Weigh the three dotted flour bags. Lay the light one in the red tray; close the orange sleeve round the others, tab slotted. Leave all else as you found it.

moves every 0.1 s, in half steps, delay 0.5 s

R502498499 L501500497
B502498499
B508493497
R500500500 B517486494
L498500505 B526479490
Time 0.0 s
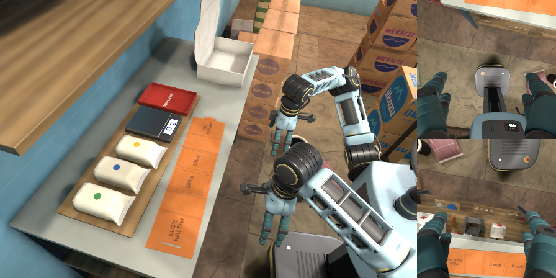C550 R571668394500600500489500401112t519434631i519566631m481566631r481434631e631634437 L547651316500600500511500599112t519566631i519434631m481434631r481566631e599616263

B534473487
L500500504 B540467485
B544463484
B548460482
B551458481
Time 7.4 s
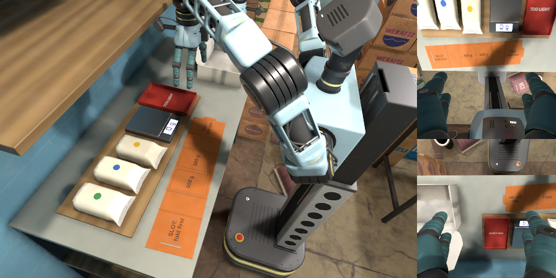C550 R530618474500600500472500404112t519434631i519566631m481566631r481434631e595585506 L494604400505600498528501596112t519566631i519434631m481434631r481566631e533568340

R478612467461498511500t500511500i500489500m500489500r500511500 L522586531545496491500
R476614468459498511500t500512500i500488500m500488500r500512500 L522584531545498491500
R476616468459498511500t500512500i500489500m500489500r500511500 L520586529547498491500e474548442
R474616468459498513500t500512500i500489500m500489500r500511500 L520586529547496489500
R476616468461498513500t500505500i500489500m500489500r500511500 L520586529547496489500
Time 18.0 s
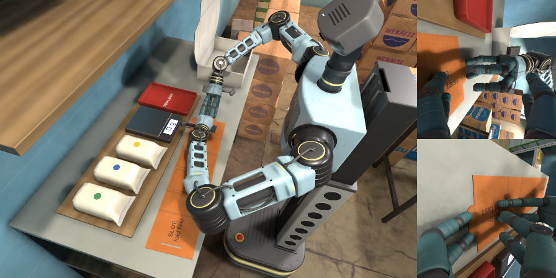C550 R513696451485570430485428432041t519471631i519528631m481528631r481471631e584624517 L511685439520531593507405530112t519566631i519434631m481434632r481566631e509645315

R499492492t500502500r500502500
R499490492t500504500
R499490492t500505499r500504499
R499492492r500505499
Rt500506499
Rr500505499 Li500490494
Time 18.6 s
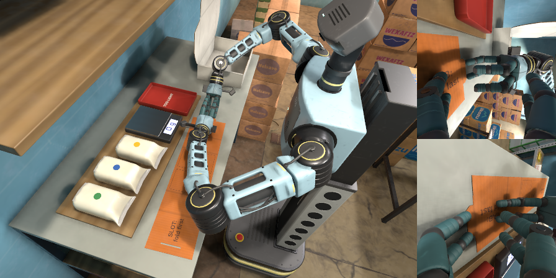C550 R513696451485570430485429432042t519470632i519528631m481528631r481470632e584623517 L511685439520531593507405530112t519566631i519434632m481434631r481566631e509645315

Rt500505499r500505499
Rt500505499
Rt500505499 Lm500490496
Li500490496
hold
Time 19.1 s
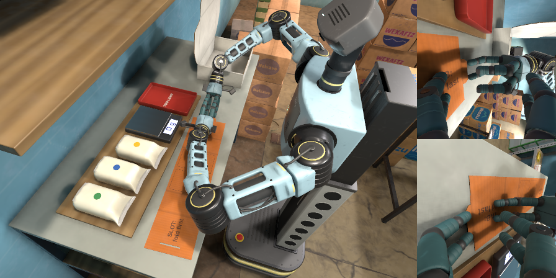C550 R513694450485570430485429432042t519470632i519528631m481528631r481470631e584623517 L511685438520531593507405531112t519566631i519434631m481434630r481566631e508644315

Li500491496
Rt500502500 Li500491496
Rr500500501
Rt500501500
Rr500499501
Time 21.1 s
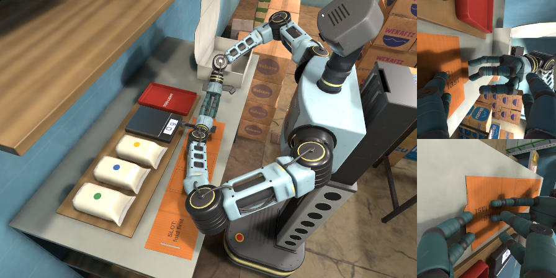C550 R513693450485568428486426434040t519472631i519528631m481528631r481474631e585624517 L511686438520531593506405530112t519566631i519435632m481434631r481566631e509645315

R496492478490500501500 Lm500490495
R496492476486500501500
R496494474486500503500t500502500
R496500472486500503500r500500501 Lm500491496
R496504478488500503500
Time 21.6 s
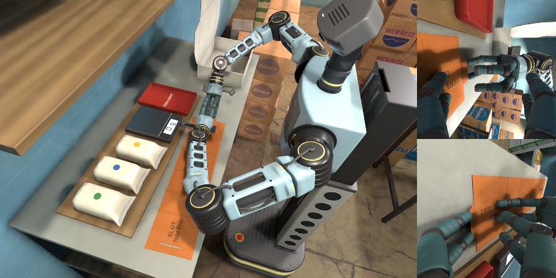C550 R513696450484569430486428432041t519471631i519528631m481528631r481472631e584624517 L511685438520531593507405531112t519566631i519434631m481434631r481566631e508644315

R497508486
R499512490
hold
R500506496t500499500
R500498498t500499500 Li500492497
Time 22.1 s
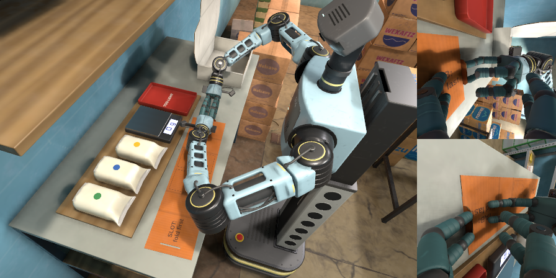C550 R512694447484564425487424437040t519472631i519528631m481528631r481472631e584625517 L511685438520531593507405531112t519566631i519434631m481434631r481566631e508644315

R500492500r500498501
R502482502
R502474506r500498500
R505472510502500500500
R505474516504500500500
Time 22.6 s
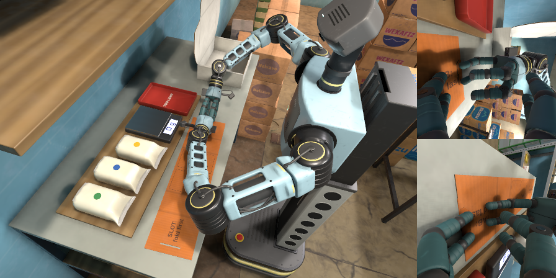C550 R511695445483562423487421440039t519473631i519528631m481528631r481473631e583627516 L511685438520531593507405530112t519566631i519434631m481434631r481566631e509645315

R505482522508500497500r500500499
R506492526512500497500r500501500
R506504526514500497500r500501500
R506512524514500497500
Li500491496
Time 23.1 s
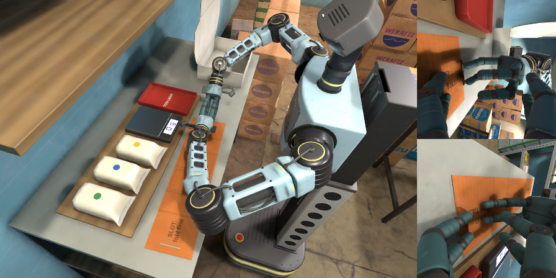C550 R512692446483562423487421439040t519472631i519528631m481528631r481471632e584626517 L511685438520531593507405530112t519566631i519434631m481434631r481566631e509645315

hold
Lm500490496
hold
R500500500
hold
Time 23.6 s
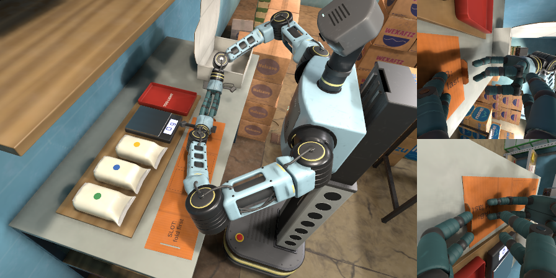C550 R513691450484568428486426434040t519472631i519528631m481528631r481472631e587623517 L511685438520531593507405530112t519566631i519434631m481434631r481566631e509645315

hold
hold
R500502500 Lm500490495
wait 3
L500488494500498500500m500490495
L497472480t500494500i500501498m500500498r500494500
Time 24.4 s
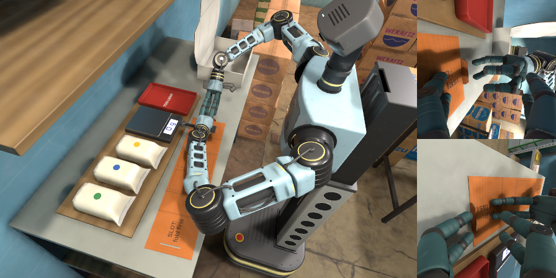C550 R513692452484569430485428432040t519472631i519528631m481528631r481472631e586623517 L511685438520531593507405530112t519566631i519434631m481434632r481566631e508644315

L490468443496500502500t500488500i500511500m500511500r500488500
L484476407492500503500t500488500i500515502m500515502r500488500e523454424
Re496494498 L478488379490500503500t500489500i500515501m500515501r500489500e538456409
L475496369488500503500t500489499i500513500m500513500r500489499
L473500366488502503500t500489500i500512500m500512500r500489500
L473502366488502501500t500488500i500512500m500512500r500489500
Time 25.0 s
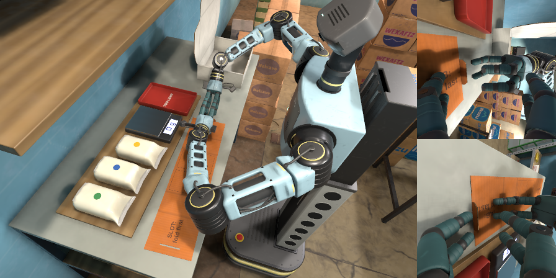C550 R513692452485569429485428432040t519472631i519528631m481528631r481472631e586623517 L510684438520531593506405531112t519565631i519430630m481430629r481565631e508643314

L473504366488502501500t500487500i500512500m500512500r500488500
L473504366486500503500t500488500i500512500m500512500r500488500
L473504366486500503500t500493500i500512500m500512500r500488500
L473502366486502503500t500495500i500510500m500511500r500495500
L473504366486502503500t500496500i500505500m500505500r500495500
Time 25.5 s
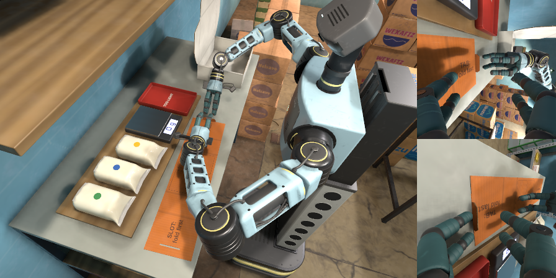C550 R513692452484569430485428432040t519472631i519528631m481528631r481472631e586623517 L505682415518538591508408537078t519545631i519452631m481451631r481547631e516634296

L473504364486502503500t500499500i500501500m500501500r500498500
L473504364486500501500t500494499i500508499m500508499r500490499
L473504366486500501500t500499500i500501500m500501500r500499500
L473504366486502503500t500495499i500508499m500508499r500493499
L473504366486502503500t500502500i500499500m500499500r500502500
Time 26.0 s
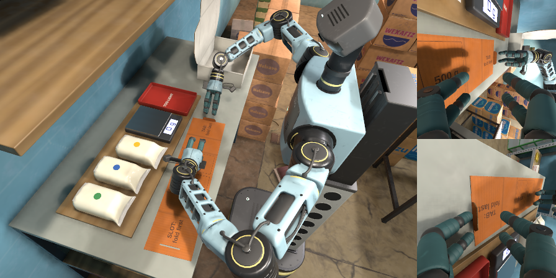C550 R513692452485569430485428432040t519472631i519528631m481528631r481472631e586623517 L500682388518546587510411545047t519531631i519468631m481468631r481532631e531631281

L473502366486502503500
L473502366486500503500
L473502366486500503500
L473504366486500503500
L475504365486500501500
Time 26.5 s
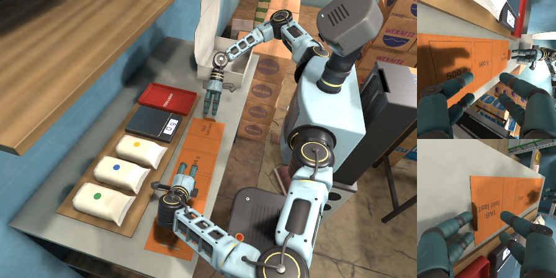C550 R513692452485569430485428432040t519472631i519528631m481528631r481472631e586623517 L493684361517554582511416553036t519526631i519473631m481473631r481527631e544628274

L473504366486500501500
L475506369486500503500
L476510379486500503500
L482524409
L490536443
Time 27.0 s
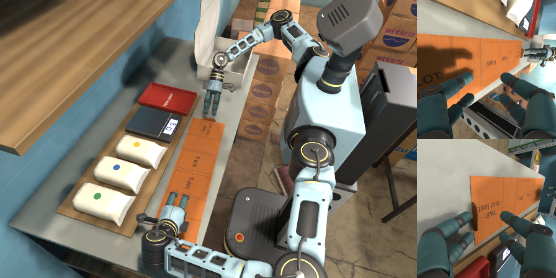C550 R513692451485569430485428432040t519472631i519528631m481528631r481472631e586623517 L487685333516562577513421560039t519528631i519473631m481473631r481528631e549627272

L496532474496502500500
L499520490
hold
hold
hold
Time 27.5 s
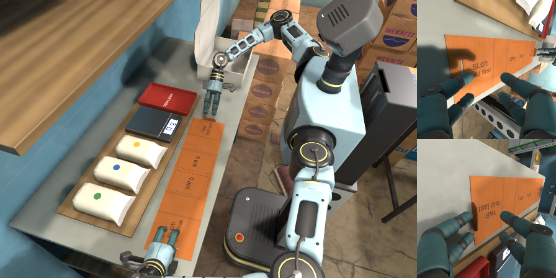C550 R513692451485569430485428432040t519472631i519528631m481528631r481472631e586623517 L482687308514568572514427567039t519528631i519473631m481473631r481528631e547627272

hold
hold
hold
L502496504
hold
hold
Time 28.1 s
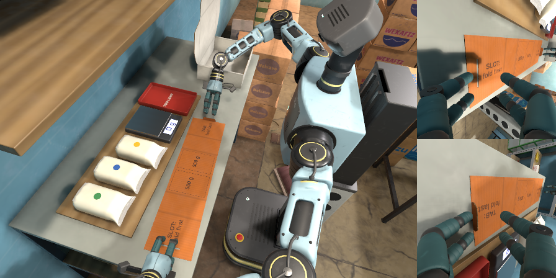C550 R513692451485569430485428432040t519472631i519528631m481528631r481472631e586623517 L481691304515569570515428568039t519528631i519473631m481473631r481528631e545628273

hold
R502504494 L500512502
R501510486 L498526504
R501520484 L498532506
R499526484 L500528506
R499524488 L500518504
R499516490 L502512506
R499508484 L505506516
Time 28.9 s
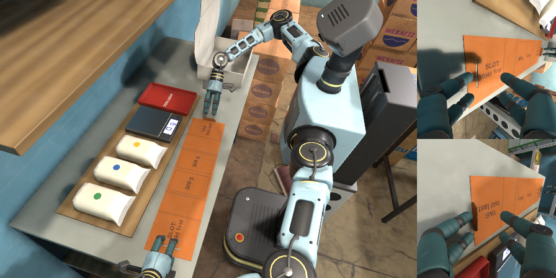C550 R513692451485569430485428432040t519472631i519528631m481528631r481472631e586623517 L481691305515569570515428568039t519528631i519473631m481473631r481528631e545628273

R496504476502500500500 L508502526
R496502478 L508500524
R499498486r500498500 L505498516i500498501m500498501
R499490492 L505488510m500499501
R502480494 L503476508
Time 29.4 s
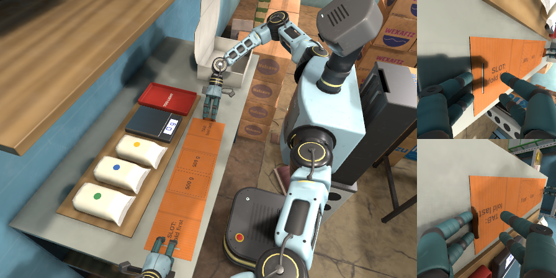C550 R512696448485569430485428432039t519472631i519528631m481528631r481473631e583624516 L481696306515569571515428568039t519528631i519473631m481473631r481528631e543629274

R502468494 L503462508
R502458494t500503500i500495499m500495499r500505500 L505448510m500503500
R501450488t500507499i500490498m500490498r500510499 L507438516i500505499m500505500
R499446482r500510498 L508432524
R498442472 L510426533i500506499m500506499
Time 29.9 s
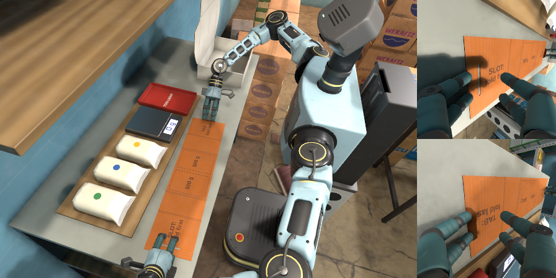C550 R512696446485571431485429431042t519470631i519528631m481528631r481470631e581623516 L481696308515570570515429569041t519528631i519470631m481470631r481528631e544629274

R496442464t500507499i500494499m500494499r500510498 L511424545i500507499m500507499
R493444456t500504500i500497500m500497500r500507499 L514428555i500507499m500508499
R493448450t500501500i500504500m500504500r500503500 L516434565i500506499
R490454443t500497501i500507501m500507501r500499501 L517442575
R490460439t500497501i500504501m500504501r500498501 L520450581i500502500
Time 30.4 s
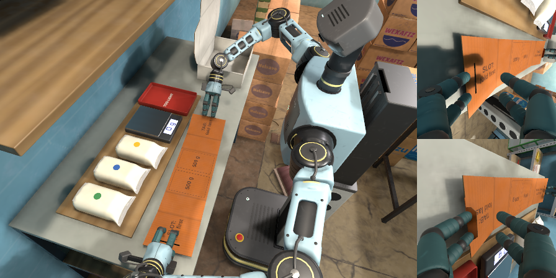C550 R511688445485571431485429431032t519472631i519521630m481521630r481472631e582620516 L482686310515570570515429569043t519528631i519468632m481468632r481528631e547627272

R488468435t500496501i500505501m500505501r500497501 L520460585m500500501
R487476433r500497501 L520470587i500497501
R487486431t500496501i500504501m500504501 L522480589i500495501m500496502
R487492427r500497501e448478466 L522490591i500494501m500494502
R487500427i500502500m500502500e445480462 L522498593i500493502m500493502
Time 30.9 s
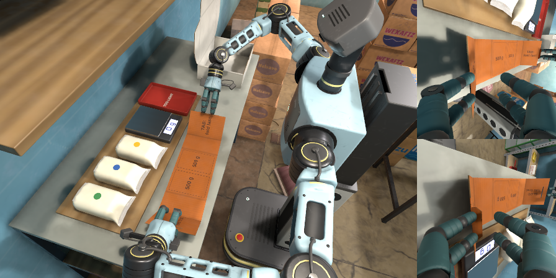C550 R510677436485571431485429431026t519478630i519520630m481520630r481478630e579615514 L484672319515570569515429569036t519528631i519476630m481476630r481528631e551625271

R487504425e443484458 L523506595i500493502m500492502
R487516427e443490456 L522518591i500492502m500492502
R487526429r500497500 L522534589i500492501m500492501
R487538435 L522556587i500492501m500492501
R490546443 L522572583m500492500
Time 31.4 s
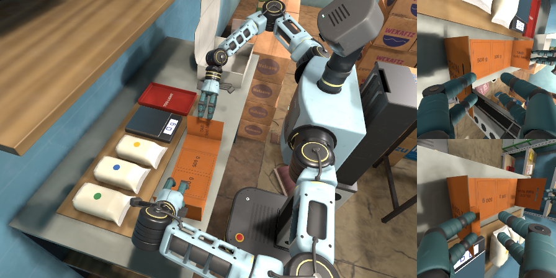C550 R507672423485570431485429431032t519477630i519525631m481525631r481477630e570610509 L487666337515570570515429568035t519528631i519477630m481478630r481528631e551625271

R491558453 L516566557m500491500
R495566462 L510546529i500501499m500495500
R496572470 L507532516i500503499m500501499
R498564476 L507522512m500504499
R502522496i500501500 L502494496i500502500m500505499
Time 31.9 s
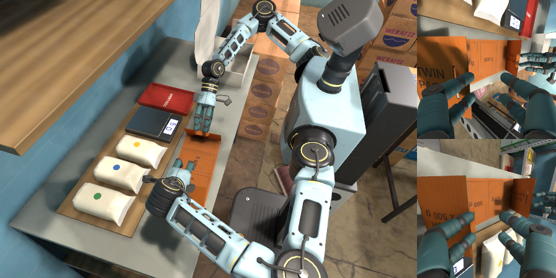C550 R503675408485570430485429431035t519475631i519526631m481526631r481475631e559608500 L491670355515570570515428568038t519528631i519474631m481475631r481528631e546626273

R507468518t500499500m500501500 L496462470i500502500
R513424545 L488434437m500502500
R518410563t500498500i500501500m500502500r500498500 L484426413
R519430577 L481446403
R520458587t500499500 L481472401i500499500
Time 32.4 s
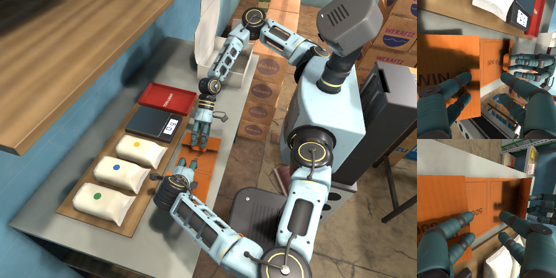C550 R501688400485570430485429432036t519474631i519526631m481526631r481474631e550614493 L493680362515569570515428568041t519528631i519471631m481468631r481528631e542628275

R523480599 L479492397
R525490607 L476498391
R527492606 L478496389
R527492602 L480490391e504504498
R525492599 L481488393e498506498
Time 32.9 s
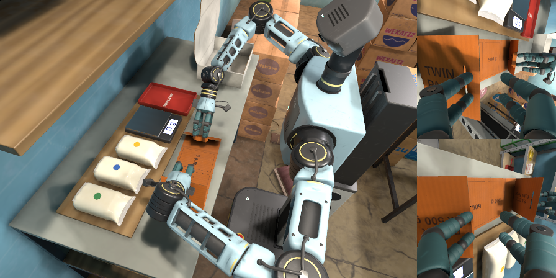C550 R503677408484570430485429432039t519472631i519527631m481528631r481472631e558608500 L491670350515569571515428568039t519528631i519472631m481472631r481528631e548625272

R523496595 L481490397
R519514579 L482512417
R516536561 L488540439
R511556541 L493566462
R508564530 L496580474
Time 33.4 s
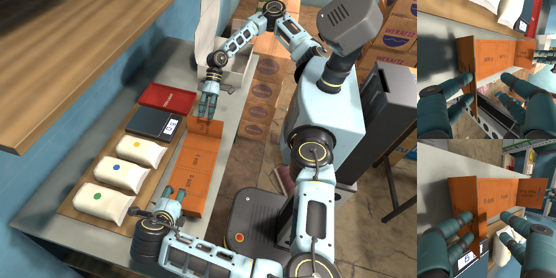C550 R508674429484570430485428432039t519472631i519528631m481528631r481472631e574612512 L486669329515569571515428567040t519528631i519472631m481472631r481528631e552624271

R505566522 L499586482
R505566514 L501584488
R502558494 L504576506
R496550472 L508568526
R493542456 L511562539
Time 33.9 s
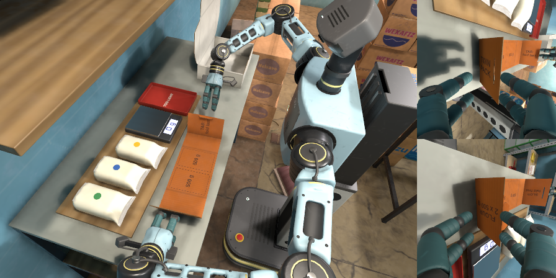C550 R511678443485570430485428432039t519472631i519528631m481528631r481472631e585617516 L482673313515569571515427567040t519528631i519472631m481472631r481528631e550625272

R490536447 L513554549
R487526435 L519536573
R485514425 L523514599
R487506421 L528502612
R487502425 L525498609
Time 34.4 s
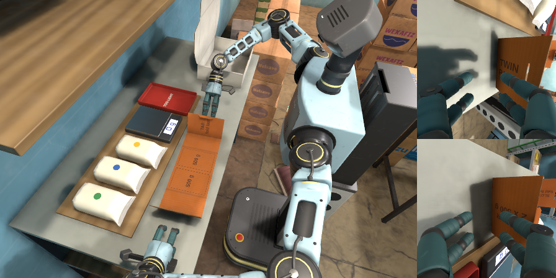C550 R511691444485570430485428432039t519472631i519528631m481528631r481472631e582622516 L482689312515569571515428567040t519528631i519472631m481472631r481528631e547628273

R490500439 L520500581
R493502454r500500501 L514500551m500499501
R496502466 L510500531i500499501
R496502474i500501501 L510502525m500498501
R497502482r500499501 L505502518i500498501
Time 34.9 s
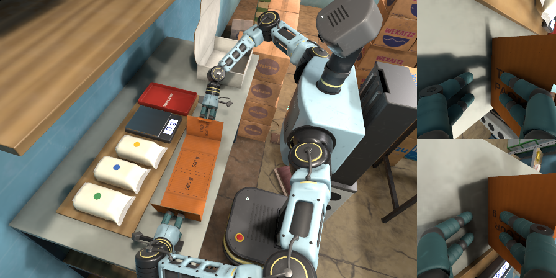C550 R508696431485570430485429432039t519472631i519528631m481528631r481472631e570622511 L485696327515570570515428568039t519528631i519473631m481473631r481528631e546628273

R499500488t500499501 L505500514
R499492490 L503492512
R499480492 L503482510
R499468490 L503470510i500502500
R501458488t500504500r500504500 L505458514i500505500m500504500r500501501
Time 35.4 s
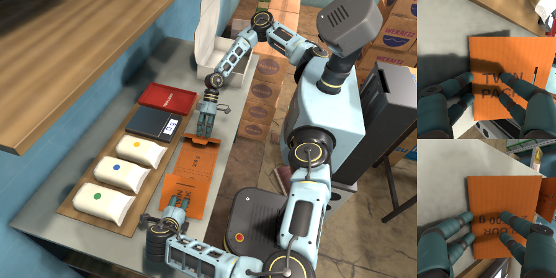C550 R506696422485570431485429431039t519472631i519528631m481528631r481473631e563621506 L488696338515570570515428568039t519528631i519472631m481473631r481528631e545629273

R501450482t500505499r500506499 L507450520i500507500m500506500
R498448476t500506499 L510450525m500507499
R498460478t500506499r500507499 L508462524i500508499m500508499
R499476482t500505499 L507478520i500507499r500499499
Rt500503500 L503488510
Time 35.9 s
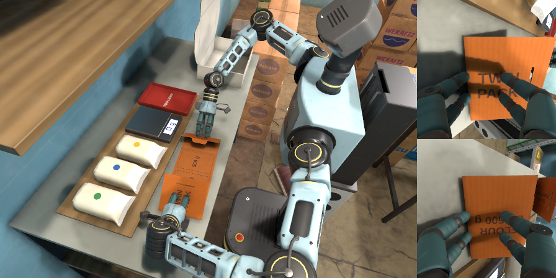C550 R506694421485571431485429431044t519468632i519528632m481528631r481468632e563619506 L488694339515570570515429569045t519528631i519467632m481467632r481528631e546628273

Rr500501500
hold
Rr500499500 Li500501499
Rt500501500r500498500
Rt500499500 Li500500499m500499500
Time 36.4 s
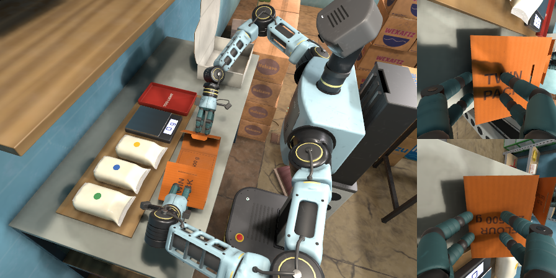C550 R505686417485570431485429431039t519473631i519528632m481528631r481473631e562614505 L489686343515570570515428568039t519528631i519473631m481473631r481529632e547627272

Li500499500
hold
R504498502 Lm500498500
Li500499500
Rt500499500 Li500498500
hold
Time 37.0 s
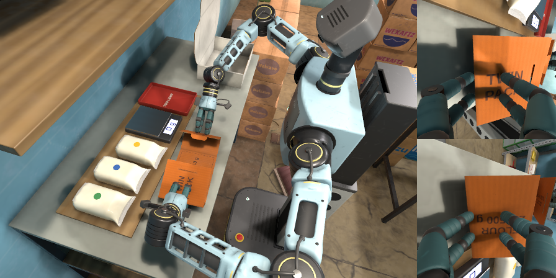C550 R505685416485570430485429432038t519474631i519528632m481528631r481473631e562614504 L489685343515569570515428568037t519528631i519474630m481474631r481528631e547627272

hold
hold
hold
R505502508 L502500494
R505502518 L499502486
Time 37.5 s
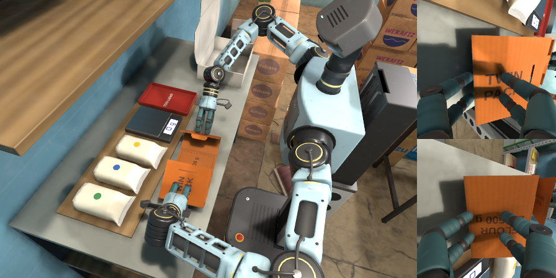C550 R505685417485570430485429432040t519472631i519528632m481528631r481472631e563614505 L489685343515569570515428568039t519528631i519472631m481472631r481528631e547627272

R510500535 L496498468r500500501
R514492553 L491492451
R519478577 L485476423
R522466591t500494500i500506499m500506500r500494500 L482462407498500500500t500507500i500494500m500494500r500507500
R523462577510496499500t500482500i500517499m500518500r500482500 L477448423494500504500t500519500i500482500m500482500r500518499
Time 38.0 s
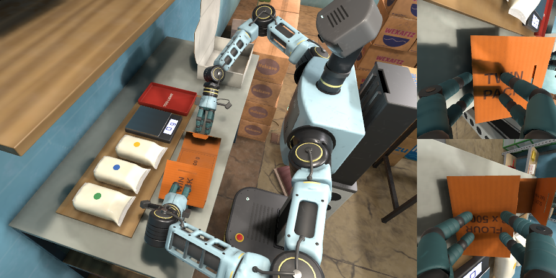C550 R505685417485570430485429432040t519472631i519528632m481528631r481472631e563614505 L489685343515569571515428568040t519528631i519471631m481472631r481528631e547627272

R524462551522492498500t500472500i500528500m500529501r500471500 L471436452491498509500t500529500i500471500m500471500r500529499
R520462529534488498500t500477500i500524500r500475500 L460416475483496515500i500476500
R519462521540486497500 L449398487477496522500
R519460517542484497500i500507499m500506499 L440388506472494528500t500504500
R521460517544484497500 L440394530470494530500
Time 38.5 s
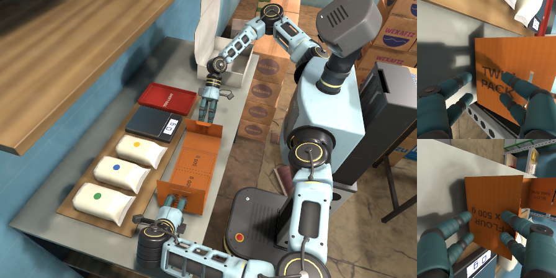C550 R508682430484570430485429432046t519469631i519531631m481531631r481470631e572615511 L486682330515570570515428568046t519532631i519469631m481469631r481531632e550626272

R521460519544484497500 L445418568470494530500r500501500
R521460519544486497500 L453448601470494530500
R521462519542486497500 L461474627474494530500
R521462517542486497500 L465490637476494528500
R523462516542484497500 L468504641478494526500e414508554
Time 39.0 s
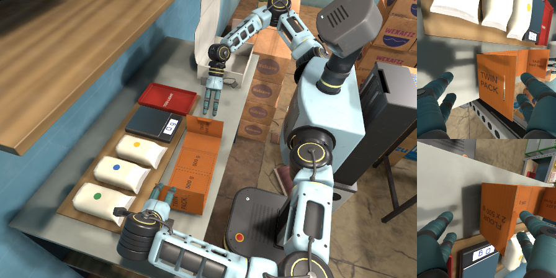C550 R512674436491585447491447416098t519443631i519557631m481557632r481443631e576606510 L476664325503580560522441577099t519558631i519443631m481443631r481557631e549624272

R523462514542484497500 L465516639478494526500e410506564
R521464515540486497500 L463528637478494526500e409504576
R519466515536488498500 L459536633478496526500
R515476511526492498500 L457546629478496524500
L454554625478496524500
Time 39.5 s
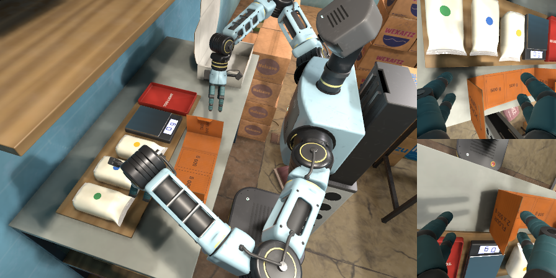C550 R517667440497597475500475403099t519442631i519558631m481558631r481442631e574594504 L466656346485589543528463588100t519558631i519442631m481442631r481558631e536626278

L454560621480496523500
L454562617480496523500
L461556601483496519500
R502498500 L469544580485498517500
L481528549
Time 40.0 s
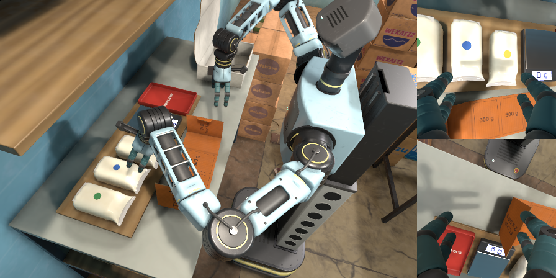C550 R520660444500600499508499400099t519442631i519558631m481558631r481442631e573585497 L456662373469591527529482594100t519558631i519442631m481442631r481558631e517627294

L492516525
hold
hold
hold
hold
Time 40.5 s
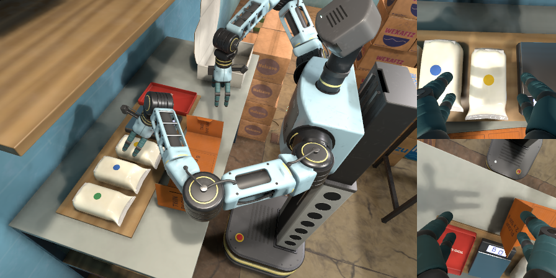C550 R520660444500600500508500400099t519442631i519558631m481558631r481442631e573584496 L447673394456589514528498596100t519558631i519442631m481442631r481558631e506630315

hold
hold
L502500496
hold
hold
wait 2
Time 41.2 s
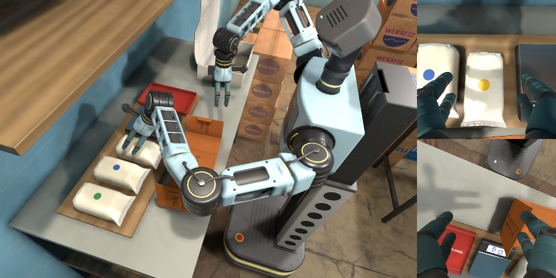C550 R520660444500600500508500400099t519442631i519558631m481558631r481442631e573584496 L446674396455588514528500596100t519558631i519442631m481442631r481558631e504631319

L502514500t500498500i500505501m500504501r500495501
L502532500t500494501i500510502m500510502r500489502
L502550498t500498501i500504501m500503501r500496501
L504562498t500501499i500497499m500498499r500503499
L504566498t500502499i500495499
L502568498t500496499i500503499m500503499r500496499
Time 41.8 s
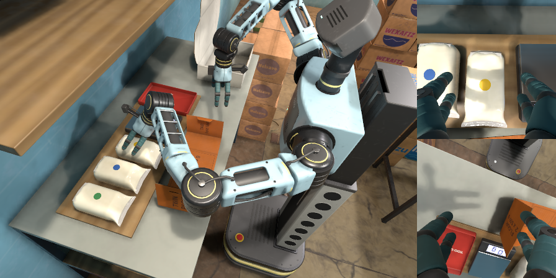C550 R520660444500600500508500400099t519442631i519558631m481558631r481442631e573584496 L446674395455588514528500596100t519558631i519442631m481442631r481558631e505631319

L502562500t500488500i500511500m500511500r500488500
L502556500t500488500i500511500m500512500r500488500
L504536500t500488500i500511500m500512500r500488500
Lt500488500i500512500m500501500r500488500
L502514500t500487500i500512500m500499500r500487500
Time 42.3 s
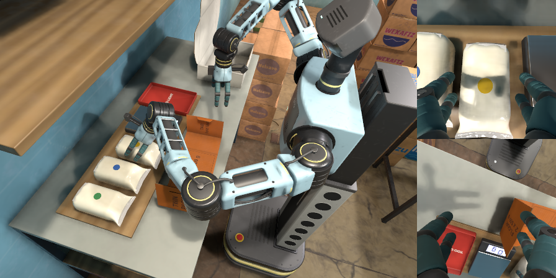C550 R520660444500600500508500400099t519442631i519558631m481558631r481442631e573584496 L446686395455588513528500596095t519556631i519445631m481445631r481555631e505635319

Lt500499500i500501500m500503500r500498500
Lt500497500i500508500m500512501r500493500
Lt500493500i500514500m500518501r500488500
Lt500489499i500518499m500521500r500484499
hold
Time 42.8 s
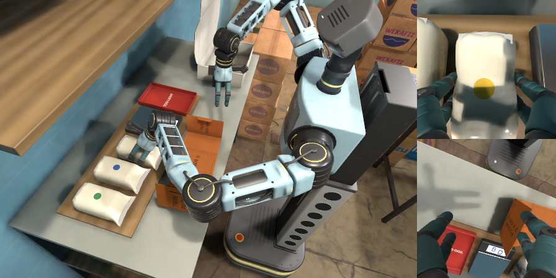C550 R521660444500600500508500400099t519442631i519558631m481558631r481442631e573584496 L446693395454588514528500596070t519541631i519455631m481450631r481544631e506639319

Lt500490499i500516499m500517499r500485498
Lt500490499i500516499m500516499r500485498
Lt500490499i500517499m500516499
Lt500490499m500516499r500485499
Lt500490499
